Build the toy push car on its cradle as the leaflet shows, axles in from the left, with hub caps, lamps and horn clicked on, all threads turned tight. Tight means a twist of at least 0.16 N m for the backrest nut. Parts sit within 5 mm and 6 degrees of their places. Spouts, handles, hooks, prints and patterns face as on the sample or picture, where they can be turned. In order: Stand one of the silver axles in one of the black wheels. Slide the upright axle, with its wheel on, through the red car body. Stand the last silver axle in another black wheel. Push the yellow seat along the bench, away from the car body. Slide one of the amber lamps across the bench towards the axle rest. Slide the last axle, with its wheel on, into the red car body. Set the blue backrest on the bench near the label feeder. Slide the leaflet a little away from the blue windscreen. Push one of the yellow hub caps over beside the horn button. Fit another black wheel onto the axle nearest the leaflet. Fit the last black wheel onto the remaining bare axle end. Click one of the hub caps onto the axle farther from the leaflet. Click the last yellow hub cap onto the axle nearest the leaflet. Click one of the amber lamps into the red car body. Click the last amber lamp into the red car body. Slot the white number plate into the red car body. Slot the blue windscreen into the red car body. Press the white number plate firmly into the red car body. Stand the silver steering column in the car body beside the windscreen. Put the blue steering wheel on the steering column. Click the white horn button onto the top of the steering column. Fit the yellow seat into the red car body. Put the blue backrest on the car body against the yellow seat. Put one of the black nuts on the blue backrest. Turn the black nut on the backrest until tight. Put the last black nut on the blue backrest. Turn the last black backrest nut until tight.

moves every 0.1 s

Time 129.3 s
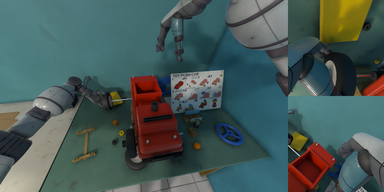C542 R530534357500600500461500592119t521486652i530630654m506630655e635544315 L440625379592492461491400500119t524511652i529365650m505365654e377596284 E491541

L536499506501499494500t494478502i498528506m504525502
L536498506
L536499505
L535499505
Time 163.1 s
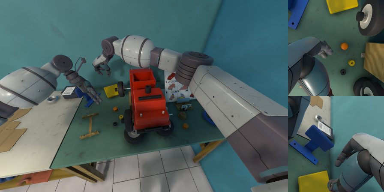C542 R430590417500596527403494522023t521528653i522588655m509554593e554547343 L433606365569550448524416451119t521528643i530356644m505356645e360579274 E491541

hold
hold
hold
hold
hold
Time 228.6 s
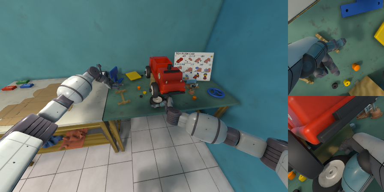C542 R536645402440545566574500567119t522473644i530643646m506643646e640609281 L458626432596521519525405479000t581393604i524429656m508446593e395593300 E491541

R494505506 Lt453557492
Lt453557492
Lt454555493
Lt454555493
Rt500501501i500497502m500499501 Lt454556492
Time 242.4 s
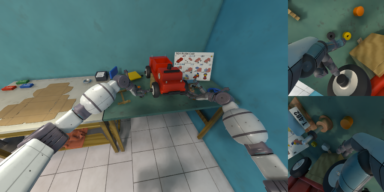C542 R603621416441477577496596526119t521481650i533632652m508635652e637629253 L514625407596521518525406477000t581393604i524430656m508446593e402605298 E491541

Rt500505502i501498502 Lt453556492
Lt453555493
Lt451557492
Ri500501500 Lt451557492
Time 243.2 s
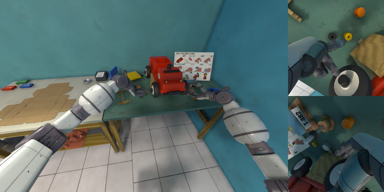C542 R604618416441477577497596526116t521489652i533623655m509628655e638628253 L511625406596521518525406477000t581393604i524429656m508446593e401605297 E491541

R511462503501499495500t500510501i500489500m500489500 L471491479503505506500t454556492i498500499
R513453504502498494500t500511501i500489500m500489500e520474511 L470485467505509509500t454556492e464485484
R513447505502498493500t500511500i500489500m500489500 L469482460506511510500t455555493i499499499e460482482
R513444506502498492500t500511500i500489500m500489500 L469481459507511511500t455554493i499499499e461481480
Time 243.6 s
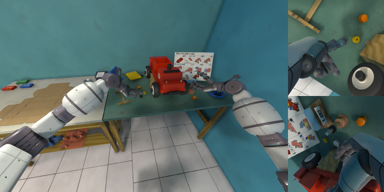C542 R609599418437481575505596528089t522502653i533609655m509614655e646618258 L498620392594532509533412467000t581392604i524430656m508446593e387600290 E491541

R510444506501497491500t500511500i500489500m500489500 L469483459507511512500t454556492
R508442507501496490500t500511500i500489500m500489500 L469481459506512512500t453557492
R502443508501495488500t500510500i500489500m500489500 L469482458506512511500t453557491
R497443509501494487500t500510500i500490500m500488500 L469481459506512511500t454555493
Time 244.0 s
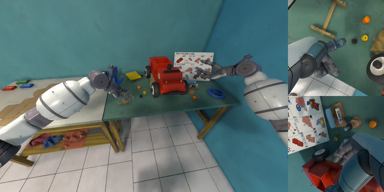C542 R611575420430490571519593531063t522515653i533596655m509600655e652604267 L485613375588547499541422453000t581393604i524430656m508446593e372593281 E491541

R488446510501493485500t500509500i500495500m501489500 L470483461505511511500t452557492
R481452511500493484500t500509500i500496500m501495500e496470537 L473484464505511510500t454555493e473477479
R471462511499492484500t500502500m500496500e489476540 L479488471504509508500t452557492i500499499
R463471512498491484500t500503500i500499500 L486491481503506505500t452557491
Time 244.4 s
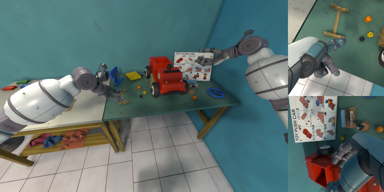C542 R601558424423508563536587533048t522523654i533590655m509592655e652591282 L474608361581559492544432442000t581393604i524430656m508446593e360584272 E491541

R455481512497490483500t500501500i500499500 L493496490501504503500t453556492
R450489512497490483500t500506499i500497499m500497499 Lt453555492
R446495511497490484500t500502500i501500500m500499500 Lt453555493
R444499509497490484500i500501500 Lt453555493
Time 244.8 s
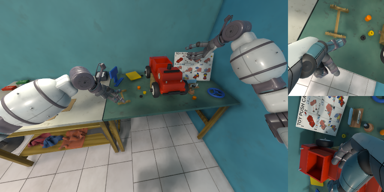C542 R580554428419530550551578536043t522526653i534589654m509590654e643583299 L473607359579560491544433440000t581393604i524430656m508446593e359583270 E491541

R443499506498490484500m500501500 Lt451557492
R444499504498490484500m500501500 Lt451557491
R445499502498489484500e471483531 Lt455554491
R446500500498489483500 Lt460552486i499500499
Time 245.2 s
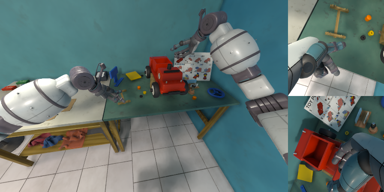C542 R557555429422550537562566543045t521525653i533590655m509591654e630577314 L473607359579560491544433440000t578394608i524429657m508446593e359583270 E491541

R448500496499490483500 Lt460552486i499500499
R449499493500490484500 Lt457554491
R450498490500490484500 Lt454556492i498500499
R452499487500490483500e473483520 Lt455555493
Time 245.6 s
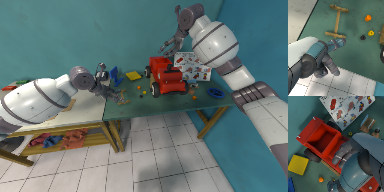C542 R536555426432569526570550552045t521525653i533591655m509591654e618571324 L473607359579560491544433440000t581393604i524430656m508446593e359583270 E491541

R454500484501490483500e476483517 Lt455554493i499499499
R456502482502490484500e477486515 Lt455555493
R460509483501490484500e477490513 Lt453556492
R464518487500490483500e478494511 Lt453557492
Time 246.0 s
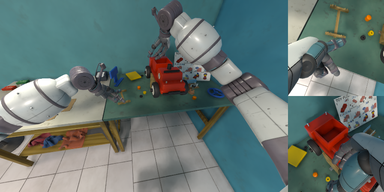C542 R519558418448583518572531563045t521525653i533591655m509591654e608565331 L473607359579560491544433440000t581393604i524430656m508446593e359583271 E491541

R469530493500489484500e480498509 Lt454555493
R474542499499490484500e483504506 Lt452557492
R481549504499491485500e484508504 Lt454555493
R486552507499492487500e486511503 L500500500t452557492
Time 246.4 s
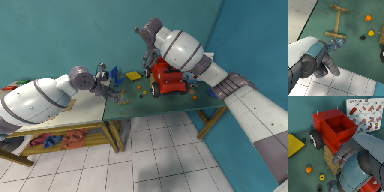C542 R509577418466593511567516572045t521525653i533591655m509591654e600566334 L473607359579560491544433440000t581393604i524430656m508446593e359583270 E491541

R490554510498493488500e488514501 Lt452557491i500499500
R493554511498493489500e488513501 Lt453556492
R495547512499494491500e490511501 Lt453555492
R498543511499496493500e492511500 Lt453555493
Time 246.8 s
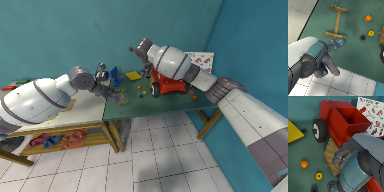C542 R507598423480598506562508578045t521525653i533591655m509591654e595571334 L473607359579560491544433440000t581393604i524430656m508446593e359583270 E491541

R499536509499497494500e492510500 Lt453555493
R499529508500497495500e494507500 Lt451557492
R500526507500497496500e495507500 Lt451557491
R500526507499498496500e494507499 Lt455554491
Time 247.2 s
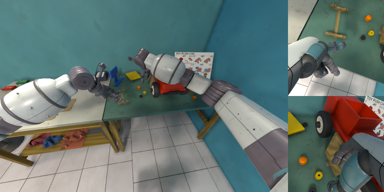C542 R507611426487599504559505580045t521525653i533591655m509591654e591574335 L473607359579560491544433440000t575396611i524428657m508446593e359583270 E491541

R501530509499498496500e492508500 Lt460552486i499500499
R500536511499497495500 Lt460552486
R501543512499497494500e486518498 Lt457554491
R501543513499496494500 Lt454556492i498500499
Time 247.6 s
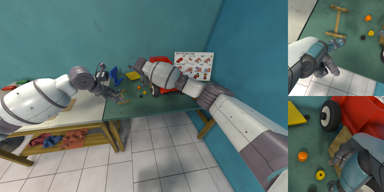C542 R508626431495600501556502583045t521525653i533591655m509591654e586579335 L473607359579560491544433440000t581392604i524429656m508446593e359583270 E491541

R502537511499497495500 Lt455555493
R501526508500498496500 Lt455554493i499500499
R500513504 Lt455555493i499499499
Lt453556492
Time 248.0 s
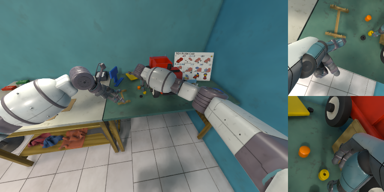C542 R508636434499600500554500584045t521525653i533591655m509591654e582583334 L473607359579560491544433440000t581392604i524430656m508446593e359583270 E491541

Lt453557492
Lt454555493
R501501500 Lt452557492
R498508503 Lt454555493
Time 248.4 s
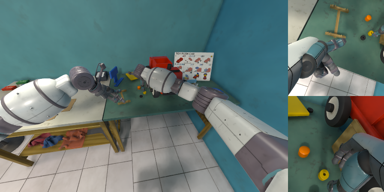C542 R508636434499600500554500584045t521525653i533591655m509591654e582583334 L473607359579560491544433440000t581393604i524430656m508446593e359583270 E491541

R495516506 Lt452557492
R494523506 Lt452557491i500499500
R496525505501499500500 Lt453556492
R498523502e495507498 Lt453555492
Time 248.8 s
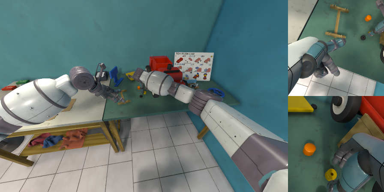C542 R506645437499600501553500585045t521525653i533591655m509591654e578587334 L473607359579560491544433440000t581393604i524430656m508446593e359583271 E491541

R500519501e497505499 Lt453555493
R501513501 Lt453555493
Lt451557492
Lt451557491
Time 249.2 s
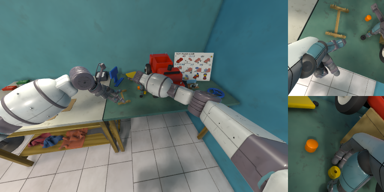C542 R506649437499600501553499585045t521525653i533591655m509591654e577588334 L473607359579560491544433440000t578394608i524429657m508446593e359583271 E491541

R501502501 Lt455554491
Lt460552486i499500499
Lt460552486
Lt457554491
Rt500502500i500499500m500499500 Lt454556492i498500499
R502504501499501500500t500505500i500496500m500496500 Lt455555493
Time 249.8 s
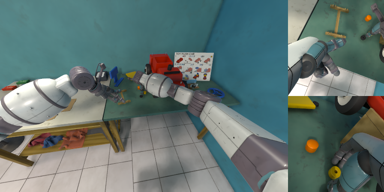C542 R506649437499600501553499585045t521526653i533590655m509591654e577588334 L473607359579560491544433440000t581392604i524429656m508446593e359583271 E491541

R503506502t500506500i500495500m500495500 Lt455554493i499500499
Rt500505500i500495500m500495500 Lt455555493i499499499
Rt500505500i500495500m500495500 Lt453556492
Rt500505500i500495500m500495500 Lt453557492
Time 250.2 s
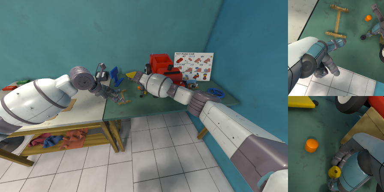C541 R506649437499600501554500584033t522532654i533585655m509585654e576589334 L473607359579560491544433440000t581393604i524430656m508446593e359583271 E491541

Rt500505500i500495500m500495500 Lt454555493
Rt500505500i500495500m500495500 Lt452557492
Rt500505500i500495500m500495500 Lt454555493
Rt500501500i500499500m500495500 Lt452557492
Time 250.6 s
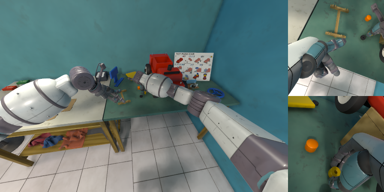C541 R506649437499600501554500584024t522535654i534580655m509579655e576588334 L473607359579560491544433440000t581393604i524430656m508446593e359583271 E491541

Rt500506498i500498499m500499499 Lt452557492i500499499
Rt501519494i499492497m500494497 Lt453556492
Rt503531489i498485495m499488494 Lt453555492
Rt504535487i498482494m499484493 Lt453555493
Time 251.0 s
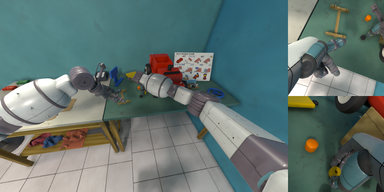C541 R506649437499600501554500584021t521538653i534579654m509579654e576589334 L473607359579560491544433440000t581393604i524430656m508446593e359583271 E491541

Lt453555493
Lt451557492
Lt451557491
Ri496483494 Lt455554491
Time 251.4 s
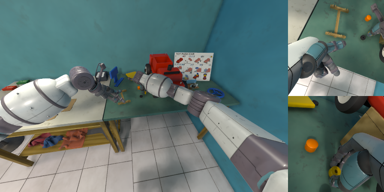C541 R506650437499600501554500584019t521538653i535578654m509578654e576589334 L473607359579560491544433440000t576395610i524429657m508446593e359583271 E491541

R502503501 L501502503t460552486i499500499
R502494501 L506505510498498498500t460552486i499500499
R502481502 L512509520497495495500t457554491
R501466501 L520513530495492492500t454556492i498500499
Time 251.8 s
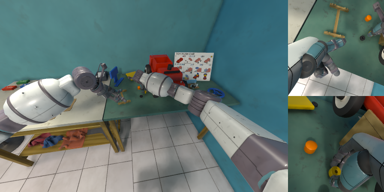C542 R506646437499600501554500584020t521538653i534579654m509578654e577587334 L475608363582557492543430443000t581393604i524429656m508446593e361585273 E491541

R499457497499500502500e509481505 L526516537494490490500t455555493
R497449495499500505500e511479506 L530518541494489489500t455554493i499499499
R495446493498499506500e512480504 L531519542494488488500t455555493
R496447490497499507500e512482503 L531520542493488488500t453556492
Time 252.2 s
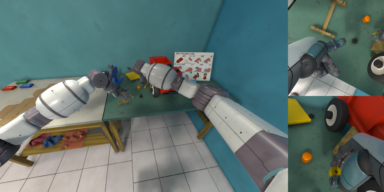C542 R505626435494600500553504585020t521538653i534579654m509578654e582580336 L487615379590543500539419456000t581392604i524430656m508446593e373593282 E491541

R497446490497499507500e512481503 L531519543493488488500t453557492
R499444490497499508500e513481502 L531519543494488488500t454555493
R502445489497499509500e514483501 L531520542494488488500t452557492
R506444488497499510500e517483500 L530517537495489490500t454555493
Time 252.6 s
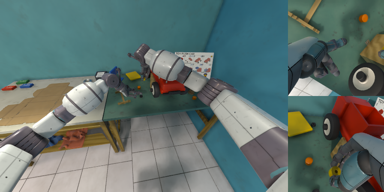C542 R504604430482598496551512585020t521538653i534579654m509578654e588572336 L501622397596528510529409471000t581393604i524430656m508446593e389602291 E491541

R509445487497499510500e518485499 L530515531496490492500t452557492
R515447487497500511500e522487497 L526509521497493495500t452557492i500499500
R521449486497500512500e526489494 L522503510t453556492
R531456484497500513500t506533487e534494489 L513499503t453555492
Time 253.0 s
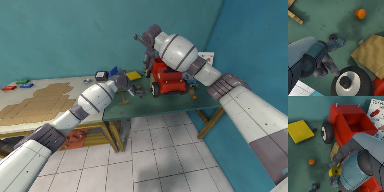C542 R509581424467594493548523585020t521538653i534579654m509578654e597567334 L512626407596521517524406478000t581393604i524430656m508446593e401605297 E491541

R539463483497501514500e540499485 Lt453555493
R548475484496501514500 Lt453555493
R554484486497502514500 Lt451557492
R557491487497502514500 Lt451557491
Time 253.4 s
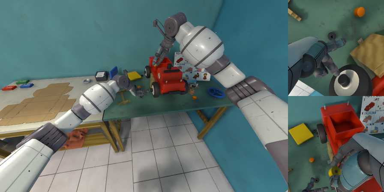C542 R527569417450586491543535583020t522538653i534579654m509578654e615568326 L513625407596521518525406478000t580393605i524430656m508446593e401605297 E491541

R559497488497502514500 Lt455554491
R559500490496502514500e545509466 Lt460552486i499500499
R559502491496503514500 Lt460552486
R559503493495503514500 Lt457554491
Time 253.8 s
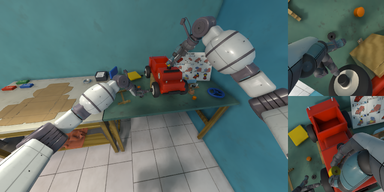C542 R551568412433573489538546580020t522538653i534579654m509578654e634573312 L513625407596521518525406478000t581393604i524429656m508446593e401605297 E491541

R558507495494503515500 Lt454556492i498500499
R558510499494503516500 Lt455555493
R558514502493503516500 Lt455554493i499500499
R555520504492503516500 Lt455555493i499499499
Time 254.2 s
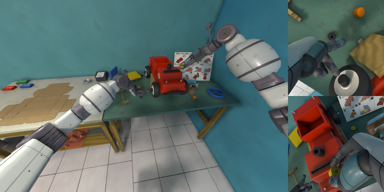C542 R574571411418555486529561574020t522538653i534579654m509578654e645577300 L513625407596521518525406478000t581392604i524430656m508446593e401605297 E491541

R551527506491503516500 Lt453556492
R545537508491503516500e505513488 Lt453557492
R539543510492503515500 Lt454555493
R533549510492503514500 Lt452557492
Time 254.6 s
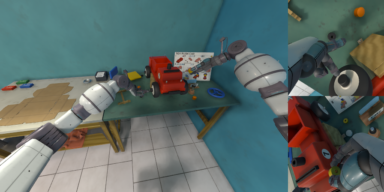C542 R593584414407533484515575565020t522538653i534579654m509578654e647582295 L513625407596521518525406478000t581393604i524430656m508446593e401605297 E491541

R527551510493503513500 Lt454555493
R521550509494502511500 Lt452557492
R517546508494502509500 Lt452557492i500499500
R513542507495502508500 Lt453556492
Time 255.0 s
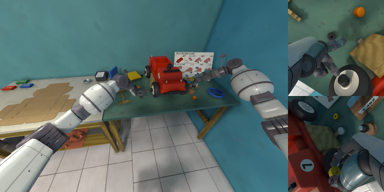C542 R603603418402514485503582557020t522538653i534579654m509578654e641590297 L513625407596521518525406478000t581393604i524430656m508446593e401605297 E491541

R510539506496502507500 Lt453555492
R509540506496501507500 Lt453555493
R507543507495501507500t504532488i497482494 Lt453555493
R499533505496501505500 Lt451557492
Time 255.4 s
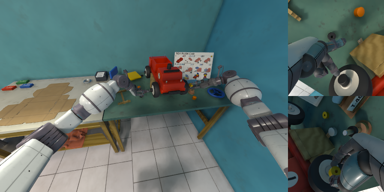C542 R607620421401502486494586551020t522538653i534579654m509578654e633594303 L513625407596521518525406478000t581393604i524430656m508446593e401605298 E491541

R490517501498501502500 Lt451557491
R490504499 Lt455554491
R495500498 Lt460552486i499500499
Lt460552486
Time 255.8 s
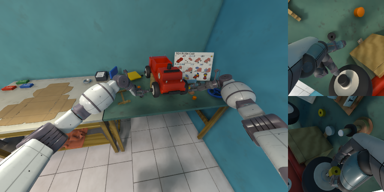C542 R604624421401499486493586550020t522538653i533579654m509578654e631596303 L513625407596521518525406478000t580393605i524429657m508446593e401605298 E491541

Lt457554491
Lt454556492i498500499
Lt455555493
R500499501500499501500 L500500500t455554493i499500499
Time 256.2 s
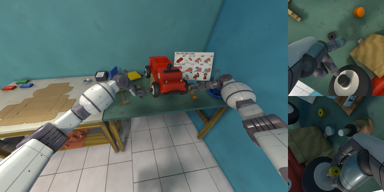C542 R604624421401500487493586550020t522538653i533579654m509578654e631596303 L513625407596521518525406478000t581392604i524430656m508446593e401605297 E491541

R497497504500498501500 L502500501t455555493i499499499
R495497506500497501500 L503501502500499500500t453556492
R496498504 L503501502t453557492
L502501501t454555493
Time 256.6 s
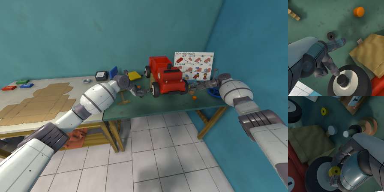C542 R603623423401498483490586549020t522538653i533579654m509578654e628594307 L514626407596521519525406478000t581393604i524430656m508446593e402605298 E491541

Lt452557492
R501500500 Lt454555493
Lt452557492
Lt452557492i500499500
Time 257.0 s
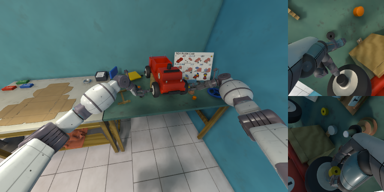C542 R603623423401498483490586549020t522538653i533579654m509578654e628594307 L514626408596521519525406478000t581393604i524430656m508446593e402605298 E491541

Lt453556492
Lt453555492
R498500500501500501500 L502500500500500499500t453555493
R496500499 L503499500t453555493
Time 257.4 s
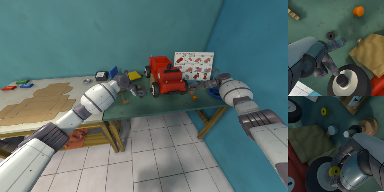C542 R603623423401498483490586550020t522538653i533579654m509578654e628594307 L515626408596520519524406478000t581393604i524430656m508446593e403605298 E491541

R495501499 L504500500t451557492
R495500499 L503499500t451557491
R495500499 L502500500t455554491
R495500499e503500498 L501500500t460552486i499500499
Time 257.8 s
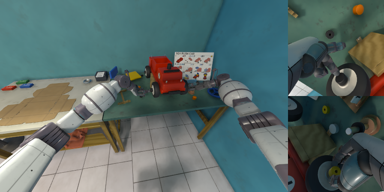C542 R600623422401498483490586550020t522538653i533579654m509578654e628596306 L516625407596520519524405478000t576395610i524428657m508446593e403605298 E491541

R495500500 Lt460552486
R495500500 Lt457554491
R495500499 Lt454556492i498501499
R496499499 Lt455555493
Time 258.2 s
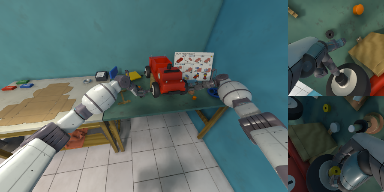C542 R598623422401498483489586550020t522538653i533579654m509578654e629596305 L516626408596520519524405478000t581392604i524429656m508446593e403605298 E491541

R497500499 Lt455554493i499500499
Lt455555493
Lt453556492i499501499
Lt453557492i499502499
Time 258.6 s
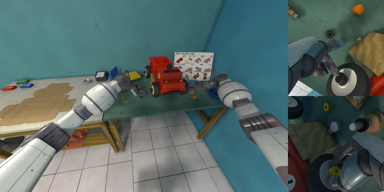C542 R598623422401498483489586550020t522538653i533579654m509578654e629597304 L516626408596520519524405478000t581393604i524430656m508446593e403605298 E491541

Lt454555493i500501499
R498499500 L502500500t452557492i499499499
R496499500 L504500500t454555493
R495500499 L506500501t452557492i500500499
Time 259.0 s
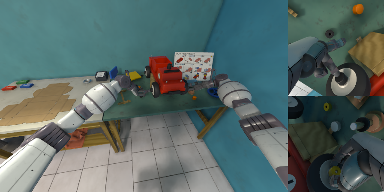C542 R597623422401498484490586550020t522538653i533579654m509578654e629597304 L516626408596520519524405478000t581393604i524431656m508446593e404605298 E491541

R493500499 L507500501t452557492i500501499
R491500499 L509499501t453556492i500503499
R489500499 L511499501t453555493i500504499
R487500499 L513499501t453555493i501505499
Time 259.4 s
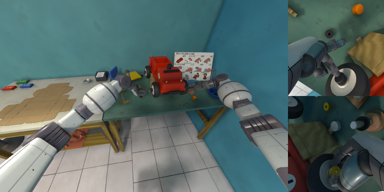C542 R597623422401498484490586550020t522538653i533579654m509578654e630598303 L517626408596521520525406478000t581393604i524432656m508446593e404605299 E491541

R486500499t504533487i498483495 L515499500t453555493i501506498
R500500500 L500500499500500500500t451557492i501507498
R500501501 L500499499500501499500t451557491
Lt455554491i501509497
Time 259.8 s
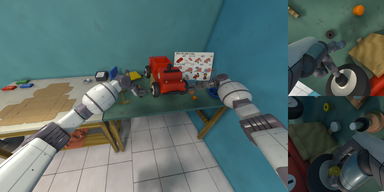C542 R597623422401498484490586550020t522538653i534579655m509578654e629597304 L516626408596521520525406479000t576395610i525433656m508446593e404605299 E491541

Lt460552486i500504499
R499499499 Lt460552486i500504499
Lt457554491i499505498
Lt454556492
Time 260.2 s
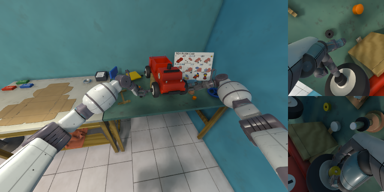C542 R597623422401498484490586550020t522538653i534579655m509578654e629597304 L517626408596521519525405479000t581392604i524432656m508446593e404606299 E491541

Lt455555493
Lt455555493i500509497
Lt455555493i501510497
Lt453557492
